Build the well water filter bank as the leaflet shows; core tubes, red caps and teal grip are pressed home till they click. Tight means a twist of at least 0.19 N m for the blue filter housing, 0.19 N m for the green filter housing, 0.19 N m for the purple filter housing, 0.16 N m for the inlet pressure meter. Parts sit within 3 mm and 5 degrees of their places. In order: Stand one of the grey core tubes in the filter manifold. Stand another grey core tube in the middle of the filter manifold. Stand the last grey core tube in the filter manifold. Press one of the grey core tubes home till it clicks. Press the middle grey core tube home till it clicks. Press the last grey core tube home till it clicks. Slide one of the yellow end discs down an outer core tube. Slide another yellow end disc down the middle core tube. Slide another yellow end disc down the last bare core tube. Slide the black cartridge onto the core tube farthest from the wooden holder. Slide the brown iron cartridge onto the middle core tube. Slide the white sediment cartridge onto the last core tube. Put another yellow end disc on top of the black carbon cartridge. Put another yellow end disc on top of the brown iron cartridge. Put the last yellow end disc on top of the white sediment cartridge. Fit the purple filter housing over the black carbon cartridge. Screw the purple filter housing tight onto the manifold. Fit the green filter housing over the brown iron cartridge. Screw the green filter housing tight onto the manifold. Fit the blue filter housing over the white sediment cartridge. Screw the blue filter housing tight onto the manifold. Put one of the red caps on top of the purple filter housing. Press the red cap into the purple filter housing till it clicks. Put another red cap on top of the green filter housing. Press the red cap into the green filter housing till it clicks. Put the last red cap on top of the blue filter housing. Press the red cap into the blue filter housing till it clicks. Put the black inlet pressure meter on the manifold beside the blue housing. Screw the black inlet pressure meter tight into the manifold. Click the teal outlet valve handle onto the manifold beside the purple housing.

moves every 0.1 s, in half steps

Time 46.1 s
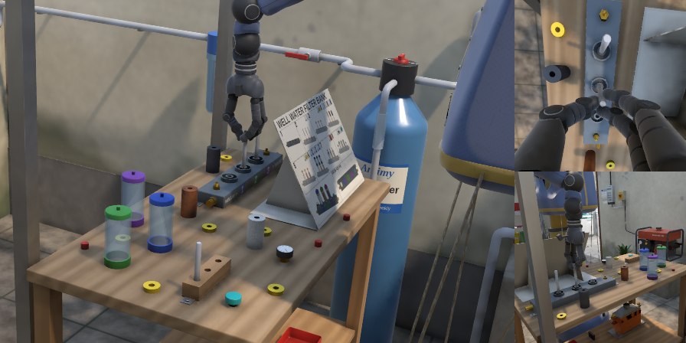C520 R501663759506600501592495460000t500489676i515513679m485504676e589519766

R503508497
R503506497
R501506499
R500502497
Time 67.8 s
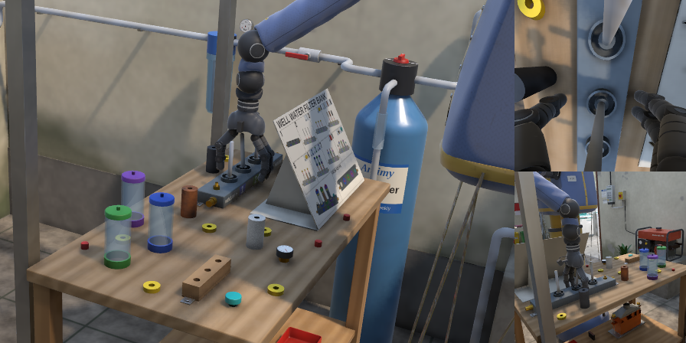C520 R502689760500600500592500460115t500430677i515568678m485568678e588535765

R503512497
R504516496
R504520496
R506524497
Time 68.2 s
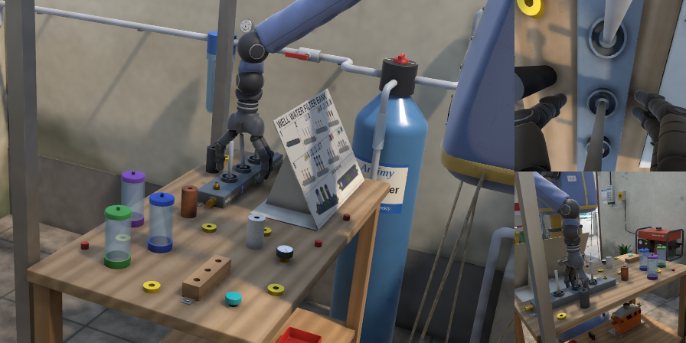C520 R501689760499600500592500461115t500430677i515568678m485568678e588536765

R506528497
R507532499
R508536500
R508542500
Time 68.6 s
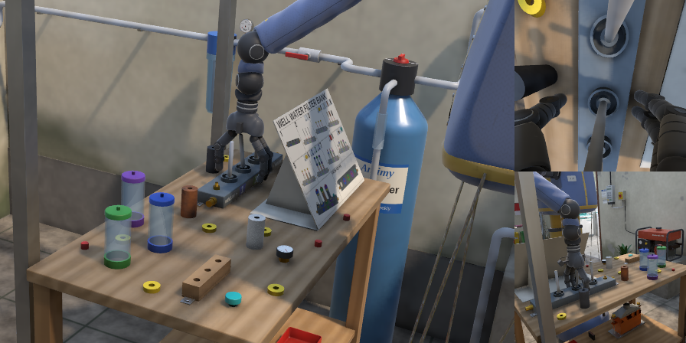C520 R501690760499600500592501461115t500430677i515568678m485568678e587536765

R510546499
R501498499500500500500
hold
hold
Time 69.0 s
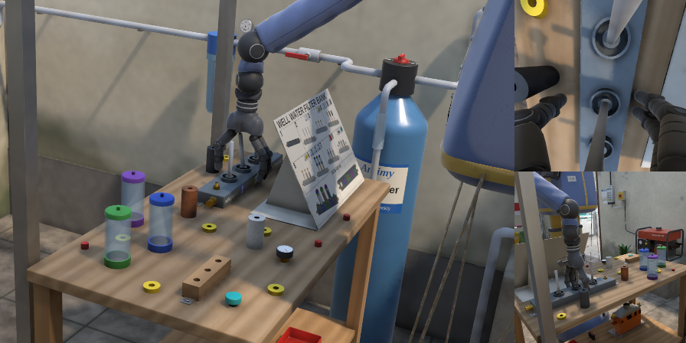C520 R500689761498600499592501460115t500430677i515568678m485568678e588536765

R503502494
hold
hold
hold
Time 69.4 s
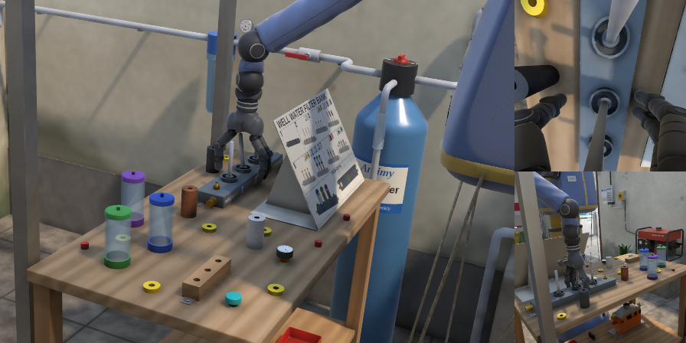C520 R501689760498600499592502461115t500430677i515568678m485568678e589536766

hold
R504504499
R508502500500496497500
R511502501500494497500
R513504499501494499500
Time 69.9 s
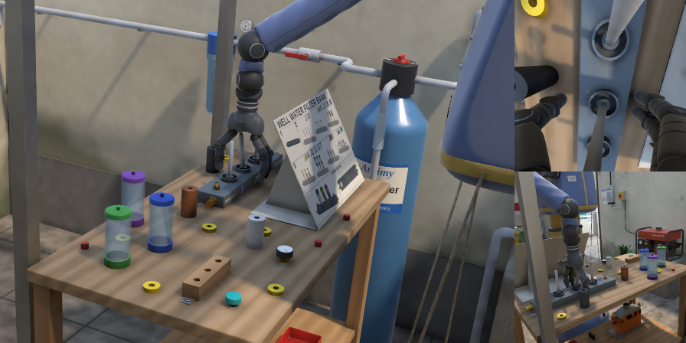C520 R501689761499600499593501462115t500430677i515568678m485568678e589536766

R514502501501492499500
R514502501500492497500
R513504502500492497500
R513502502501494499500
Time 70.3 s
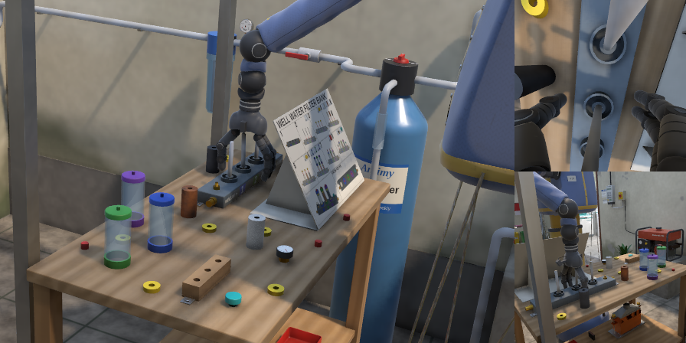C520 R503689761500600500594500467115t500430677i515568678m485568678e589535766

R511502501501496499500
hold
hold
hold
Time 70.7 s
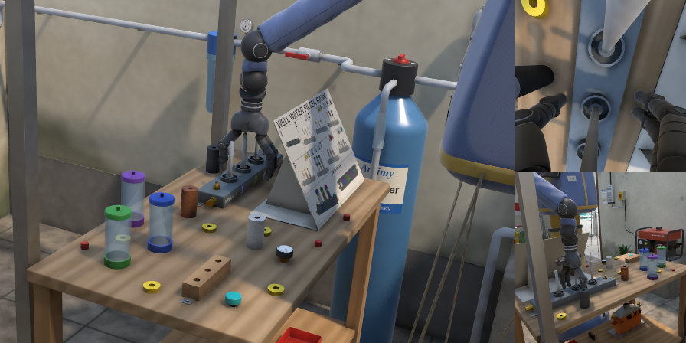C520 R505689762500600500595500470115t500430677i515568678m485568678e590535766

R504502499
R508502500
R510504502
R508508500
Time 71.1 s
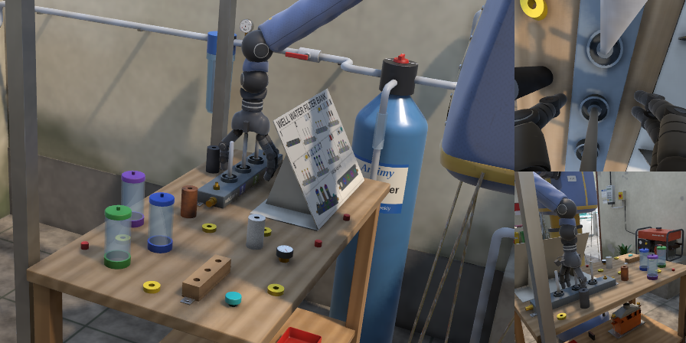C520 R505689762500600500595500470115t500430677i515568678m485568678e591534767

R506512497
R506516497
R506520497
R507524499
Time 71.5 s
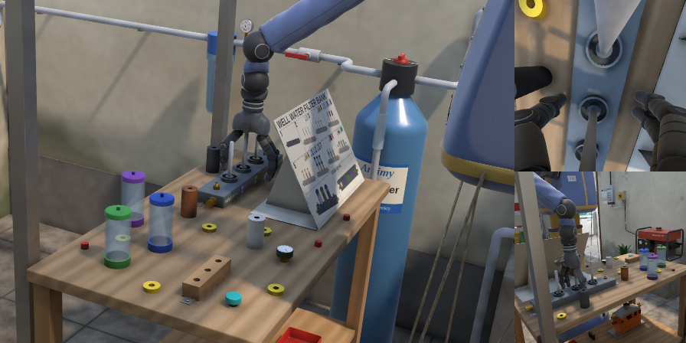C520 R506689762500600500595500470115t500430677i515568678m485568678e591535767

R507526499e493532495
R507530499e496538496
R510534499e496540496
R511538498
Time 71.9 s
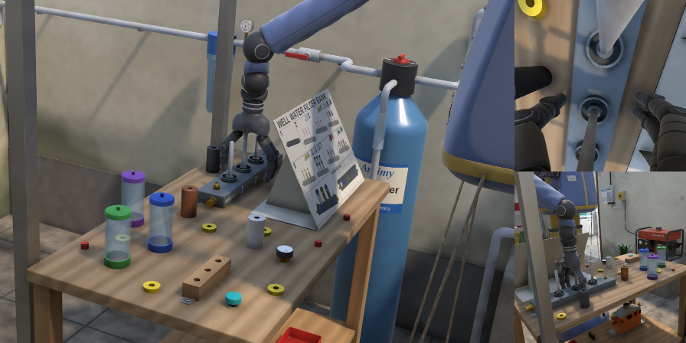C520 R505690762499600500595500470115t500430677i515568678m485568678e592538767

R506536497
R504532499
R507536499500500492500
R499498499500500500500
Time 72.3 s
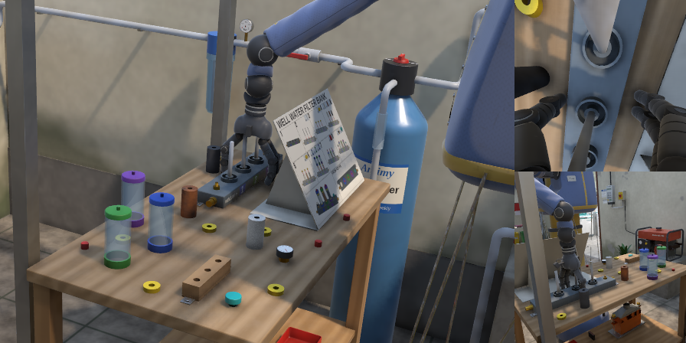C520 R506692762497600500595503470115t500430677i515568678m485568678e594540768

hold
hold
hold
hold
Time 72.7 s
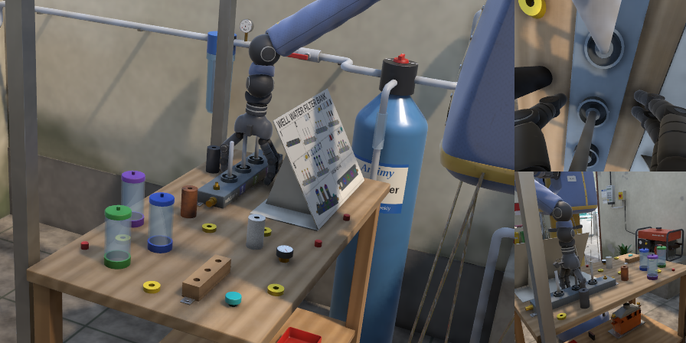C520 R506691762495600501595505470115t500430677i515568678m485568678e597539769

hold
R500486497500502494500
R501472501500504494500
R505466517500506494500
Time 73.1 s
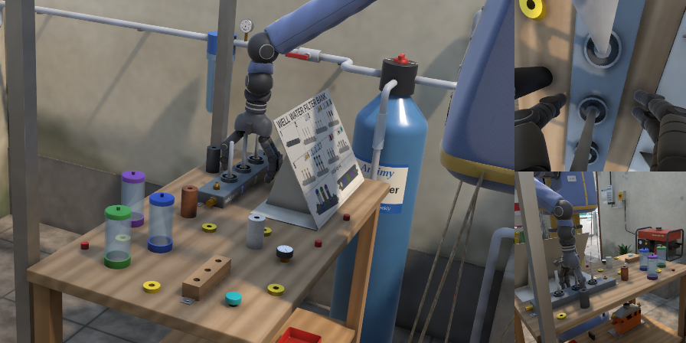C520 R506690762496600501595504469115t500430677i515568678m485568678e596538769

R513472535499506496500
R516482547499506496500
R517492555499506496500
R516498556499508496500
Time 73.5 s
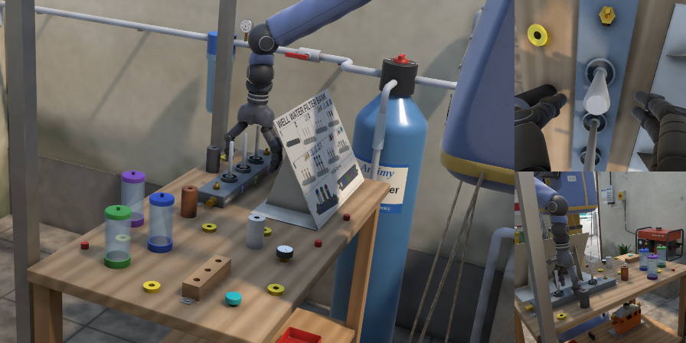C520 R508685770499600500594501465115t500430677i515568678m485568678e598536770

R516500553502508496500e494506497
R514506539502506496500e486504494
R509510524e486512494
R505508512
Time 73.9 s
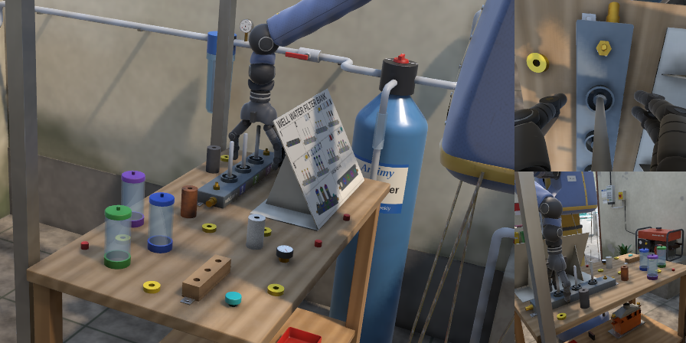C520 R511687781502600499592498460115t500430677i515568678m485568678e598537769

hold
hold
R502496496500502500500
hold
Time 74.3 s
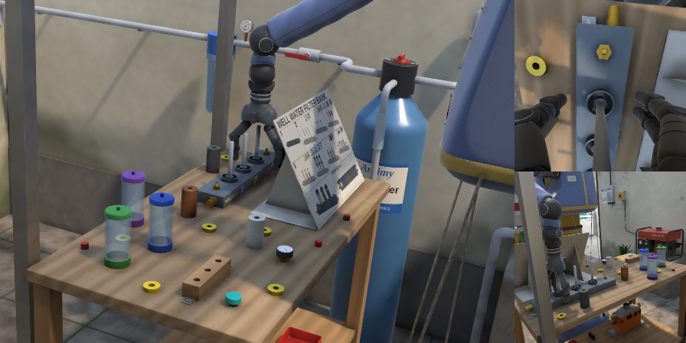C520 R512688781502600500592498460115t500430677i515568678m485568678e598537769

hold
hold
R503502497
R503506497
R503508497
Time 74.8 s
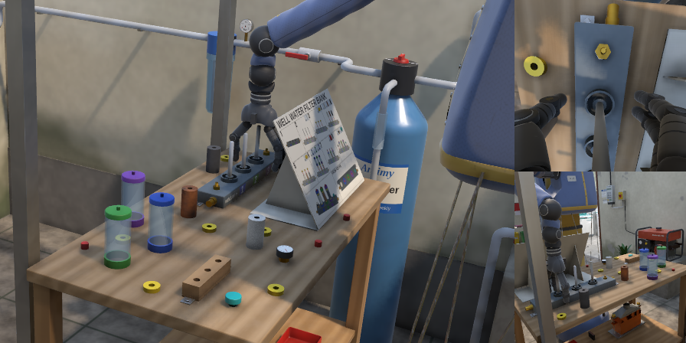C520 R512689781502600499591498460115t500430677i515568678m485568678e598538769

R500508497
R503510497
R503514497
R504518499
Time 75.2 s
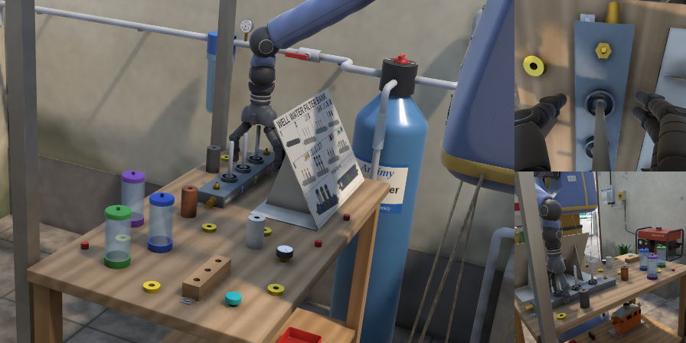C520 R512689781502600499591498460115t500430677i515568678m485568678e598538769

R504522499
R506524497
R506528497
R506532497
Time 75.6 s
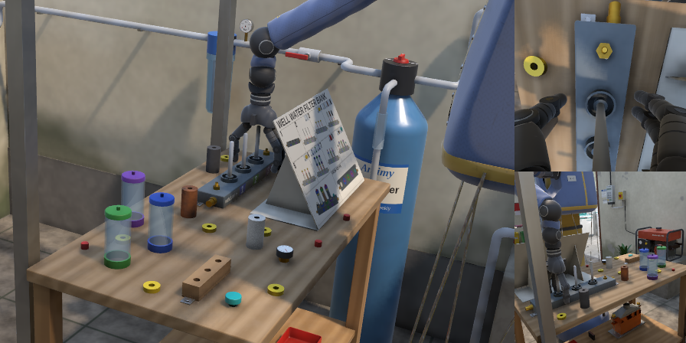C520 R511689781501600500591499460115t500430677i515568678m485568678e597539769

R501498499500500500500
R503498497
hold
hold
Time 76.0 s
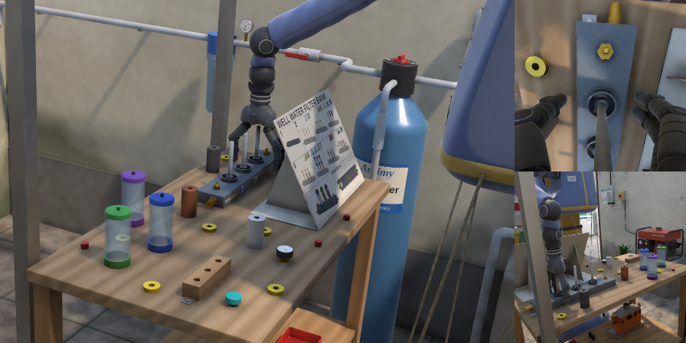C520 R511689782501600500591499460115t500430677i515568678m485568678e598538769

hold
hold
R504482496500500497500
R504462496
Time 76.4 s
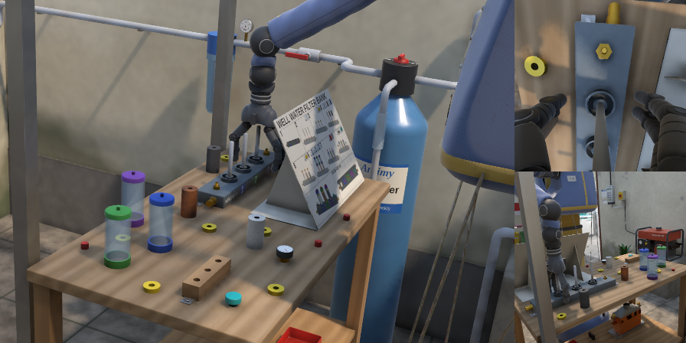C520 R512688781502600499591498460115t500430677i515568678m485568678e598538769

R503446497
R503442497
R500440497
R502442496t500504500i500496500m500496500
